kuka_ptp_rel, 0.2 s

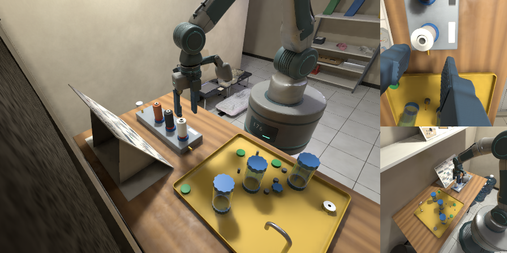R joints 14 19 111 0 50 -89, 499 -119 179, -1 0 -100, -97 26 1, 47. Torso joints 142. Base. Camera 857 328 569, -47 -61 -64, -77 63 -4

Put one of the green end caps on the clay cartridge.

PTP_REL {A1 -3.82, A2 -2.97, A3 4.93, A4 0.20, A5 -0.85, A6 3.76}
